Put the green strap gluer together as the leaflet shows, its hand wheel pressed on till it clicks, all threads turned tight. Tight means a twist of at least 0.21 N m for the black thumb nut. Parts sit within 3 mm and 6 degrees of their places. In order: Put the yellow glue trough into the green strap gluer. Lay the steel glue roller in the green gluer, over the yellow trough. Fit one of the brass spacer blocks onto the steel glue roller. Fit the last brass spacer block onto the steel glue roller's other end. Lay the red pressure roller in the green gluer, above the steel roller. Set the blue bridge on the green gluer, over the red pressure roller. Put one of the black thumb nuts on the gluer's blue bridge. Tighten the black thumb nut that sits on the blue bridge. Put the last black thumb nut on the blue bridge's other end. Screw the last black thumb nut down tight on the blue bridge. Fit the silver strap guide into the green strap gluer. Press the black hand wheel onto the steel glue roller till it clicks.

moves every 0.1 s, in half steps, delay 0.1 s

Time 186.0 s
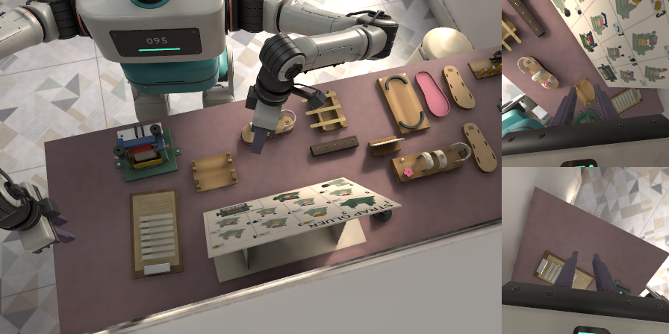C570 R401715287500600500448500586034e361648350 L514694336490598484485483403039e573661386

L624486462499452510500
L624486462497452510500
L624488462498452512500
L622486462498452514500
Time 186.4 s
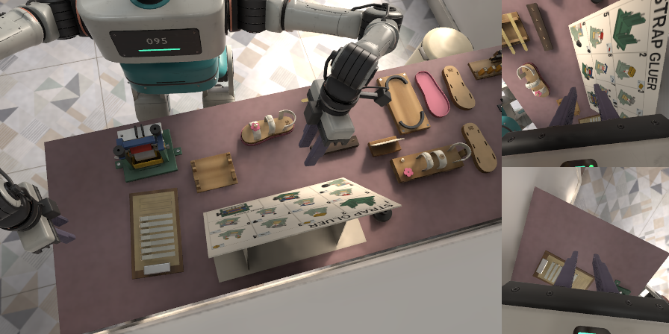C570 R401715287500600500448500586034e361648350 L546691327487597479528483405039e580667399

L622486462498454512500
L624486462500454513500
L625486460500454515500e493486489
L620486461500454515500
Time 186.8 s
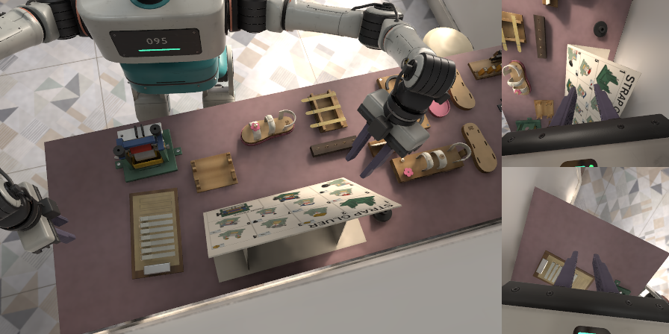C570 R401715287500600500448500586034e361648350 L570689320484595475557488419039e580668399

L612490463500458513500
L600500466500462513500
L585520469499468510500
L570546475500472506500
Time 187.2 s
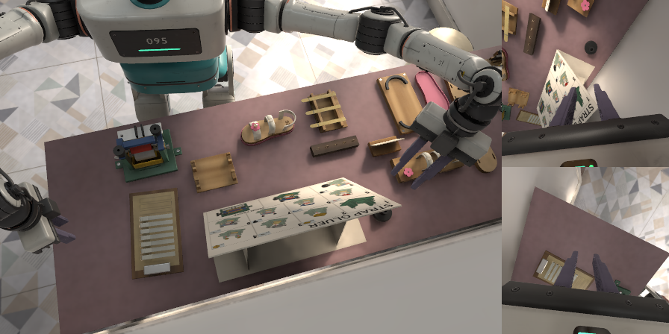C570 R401715287500600500448500586034e361648350 L596689312480593470581498442039e575662390

L549580482499480504500
L525608487
L511624493500498500500
L501628496
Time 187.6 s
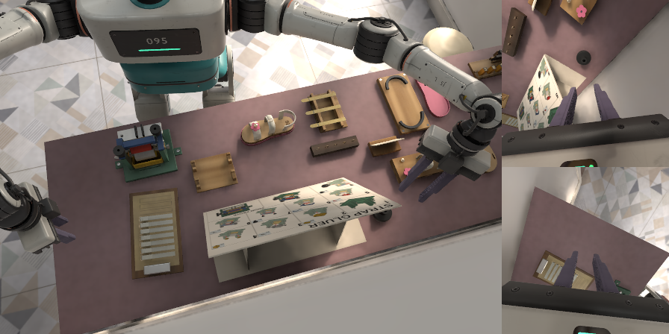C570 R401715287500600500448500586034e361648350 L603708310481593468586500450039e577669391

L499620498
L500604500
L500578500
L498550499
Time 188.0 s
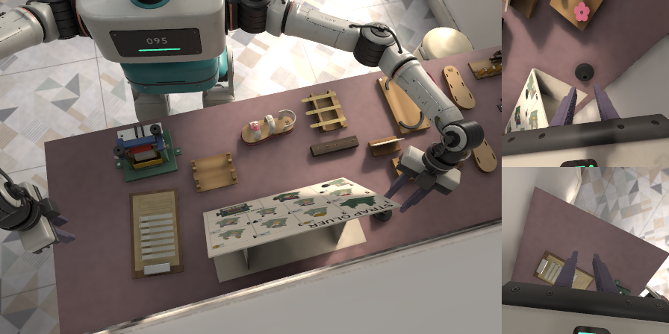C570 R401715287500600500448500586034e361648350 L603735310481593468587500450039e581681398

L498526499
hold
hold
L500502500
L501516498
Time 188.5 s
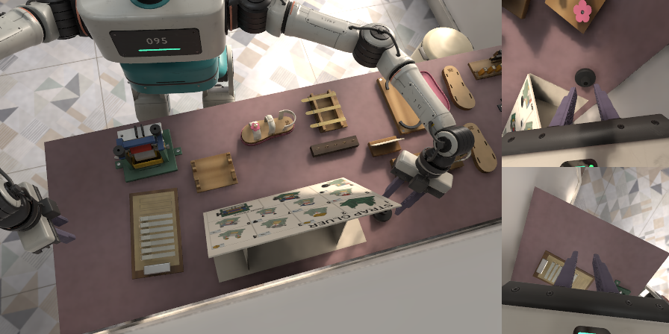C570 R401715287500600500448500586034e361648350 L603738310481593468586500450039e582683398

L501530498
L501536496498500499500
L501534496
L501520498
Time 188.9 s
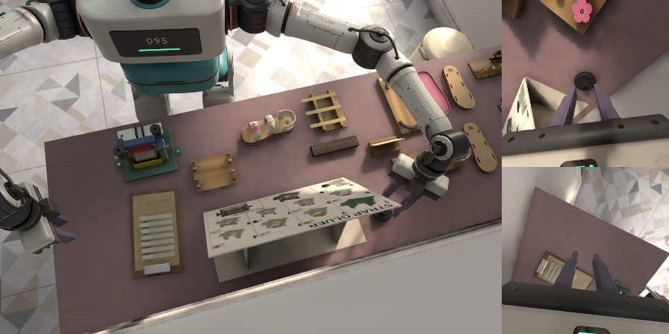C570 R401715287500600500448500586034e361648350 L603743309481593468586500450039e582684398

L500506500
hold
hold
R500500500500500500540 L500500500500500500476
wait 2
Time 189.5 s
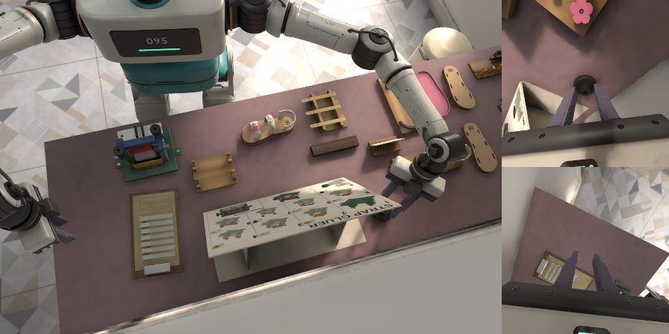C570 R401715287500600500448500586034e361648350 L603746309481593467587500450039e582685398

hold
hold
hold
hold
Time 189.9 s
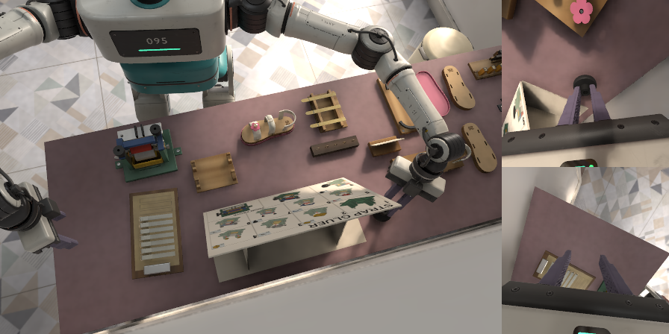C570 R401715287500600500448500586074e361648350 L603746309481593467586500450021e582685398

L500500500500500500492
R506500502501496498500 L500492500
R513498506501490498500 L500480500
R523498513499482496500 L500456500
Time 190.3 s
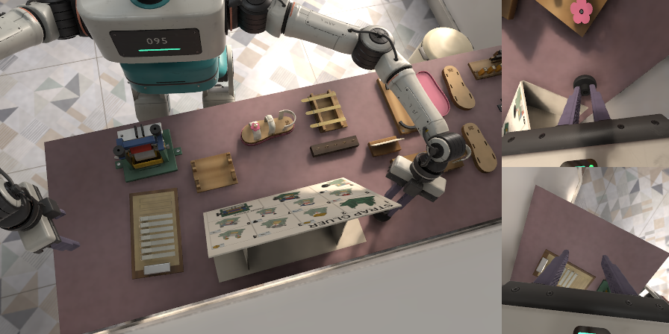C570 R403714288501600500445500584074e361648350 L603744309481593467587500450021e582684398

R532496518498474493500 L500428500
R539494522499466489500 L500400500
R548494529499460489500 L498382499
R557494534498454487500e497496503 L498374499
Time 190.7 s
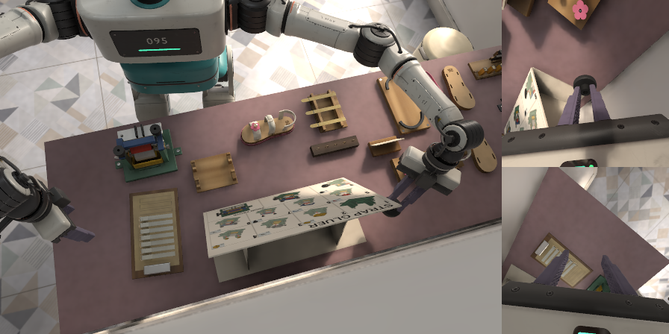C570 R410713292507600500429505571074e360648351 L603727309481593467587500450021e581681397

R564492536496446484500 L500370500
R564490536494448486500 L500378500
R559492533494454486500 L496394499
R553492531494456486500 L494408500500498500500
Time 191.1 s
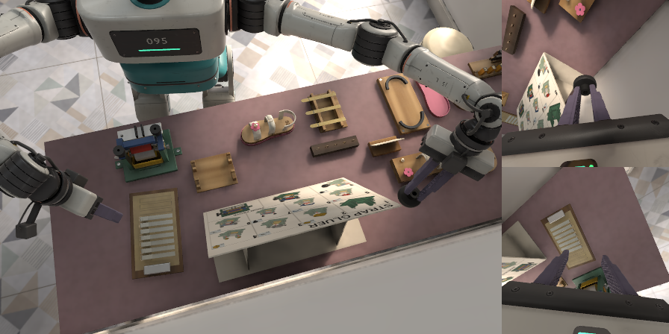C570 R425711300518598501408517534074e359648351 L602697309481593467586500450021e574665386

R557492532492454485500 L479420506501498504500
R564492538490450484500 L459430513499500510500
R559492534489452486500 L445458515498500514500
R548494527489462488500 L438488519497500516500e545536558
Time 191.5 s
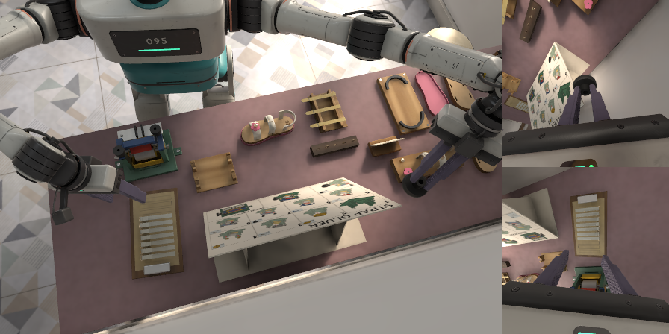C570 R438710308528596502404528497074e359650350 L594682311476591466587505451021e571658385

R543494523491468489500 L433504521497500518500e547542560
R546494527489464488500 L422510524496500520500
R555492531486456485500 L399518530496500526500
R564490536482452484500 L382526537495500530500
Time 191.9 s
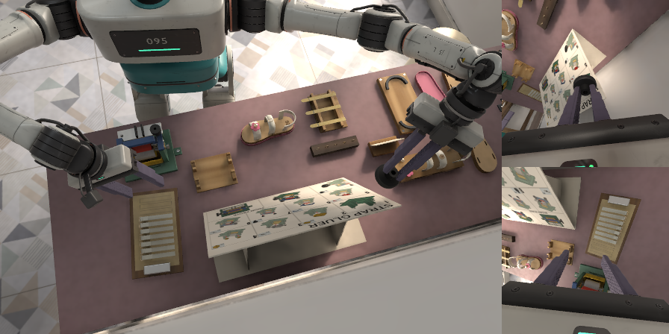C570 R447709313535594502410534472074e359652349 L580683316466587464586513451021e579666396

R568490539480450483500 L375528541496500532500
R569490540479448481500 L370530542498502535500
R569488540477448480500e516508490 L370530542498502535500
R568488539474450482500 L370528542498502535500
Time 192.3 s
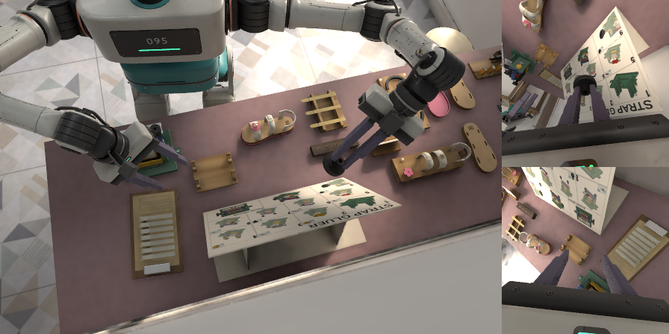C570 R464706323547588504438536431074e363655346 L549690326445574461580534450021e586679417

R568488539472450481500 L372526543498502535500
R569490540472452481500 L372528543498502533500
R569490540470454483500 L373530541500502534500
R570492538468454482500 L382530539501502532500
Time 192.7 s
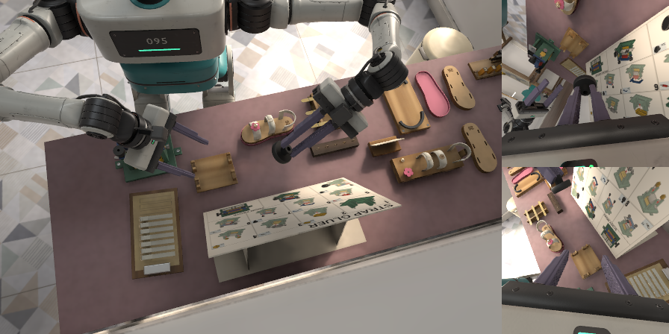C570 R478704330556583504468526409074e366657344 L524696334430561461571549449021e586682427

R570494538468456482500 L400536534500502527500
R567502535474462484500e515510492 L425538526500502521500e497510524
R561514527481472488500e537514488 L458534514500502513500
R556526517486482492500 L484524506
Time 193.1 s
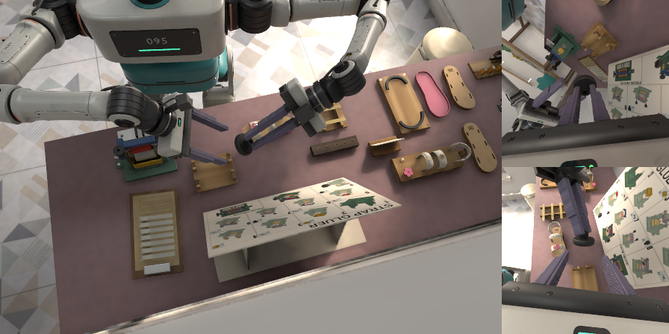C570 R494704339565576506503505400074e376660341 L505704341420547462560561448021e585684435

R549530511492490493500 L496514501499500502500
R539532508495496496500
R532532504498498499500
R527530502
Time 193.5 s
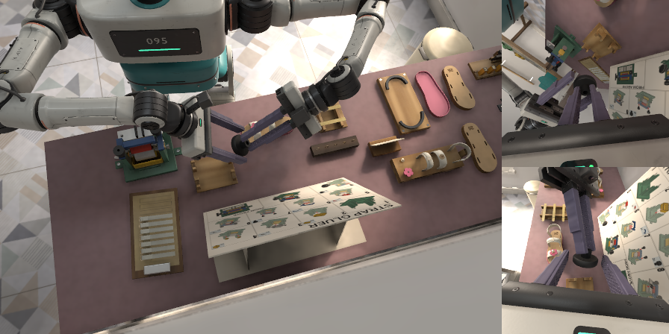C570 R504711341566575506508500400074e384664339 L504706341420546462560561448021e585684436

R520522502 L500500500
R512514502
R504508499
hold
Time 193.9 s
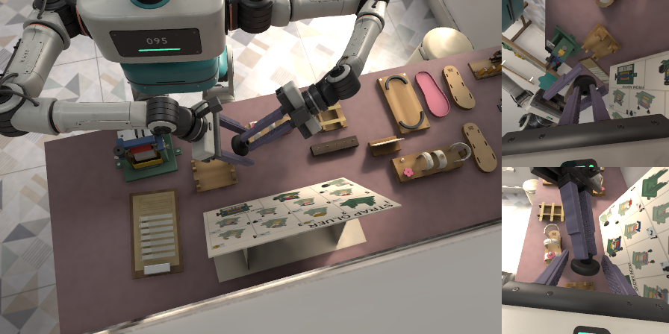C570 R507715341567574506508500400074e387665338 L504706341420546462560561448021e585684436

hold
R500500500500500500460
R500500500500500500460
R500500500500500500460
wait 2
R499498502500500500460
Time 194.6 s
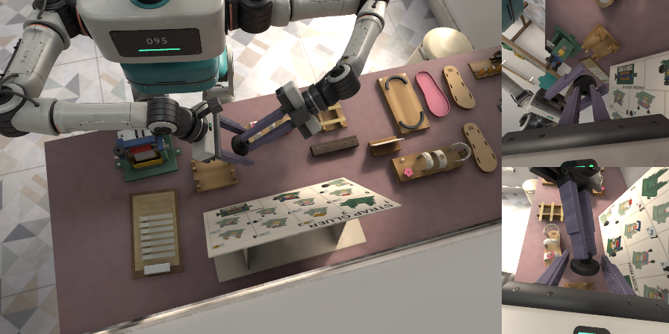C570 R507715341567574506508500400055e387665338 L504706341420546462560561448021e585684436

R500498500500500500490
R500500500500500500490
R500500500500500500490
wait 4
L500500500500500500511
hold
hold
hold
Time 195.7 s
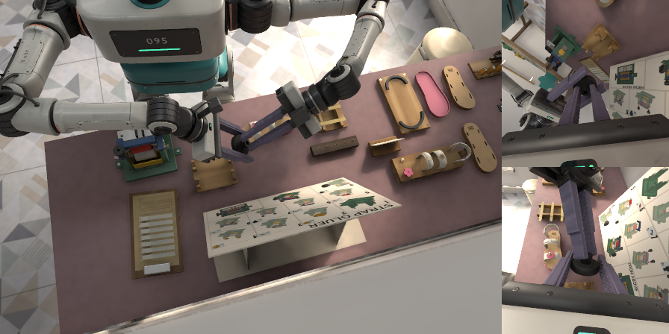C570 R507715341566575506508500400055e387665338 L504706341420546462559561448026e585684436

hold
hold
L504498501
L515492507
L528486513503498497500
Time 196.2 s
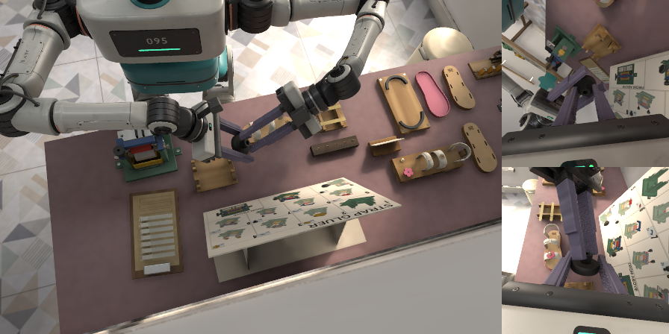C570 R507715341566575506508500400055e387665338 L504706341420546462559561448032e585684436

L535484517512498487500
R496498501 L531490516520496475500
R484494499499500502500 L518502510527492466500
R463490499498498508500 L507512504532490462500
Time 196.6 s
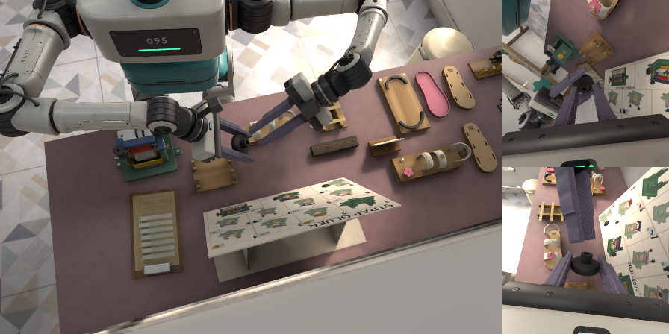C570 R506715341566575506508500400055e387665338 L511703344426557465566559454032e585683436

R434492499495498515500 L502514501533488460500
R404496498496496520500 L499514498532486457500
R382498498495494524500 L497514497530486457500
R366500499496494528500e426474524 L496514499527484458500e474460392
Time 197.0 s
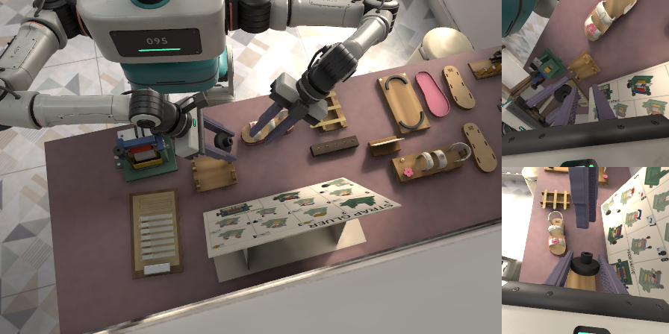C570 R493713341559581504510498401055e378662340 L512706345450583477586544474032e586679416

R362500500495494532500e429472529 L498512499525484458500e464454397
R362500500495492532500e432480532 L498510499523484457500e457454399
R361500498495492530500e433486534 L496510499522486461500
R361500498497494530500e435490535 L498506499517488470500
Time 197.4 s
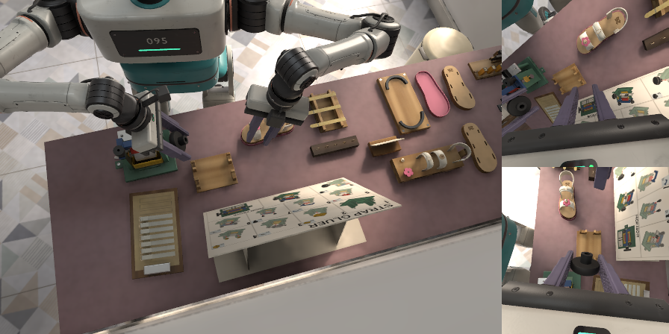C570 R459713340538592503516496401055e357656348 L511709344486599493599514493032e576668388

R361500498496494532500e439492536 L498504499510492480500
R363500498496492532500e440496538 L500504500504496487500
R363502498497492530500e444500541 L500502500502498494500
R371514499498494529500e447508538
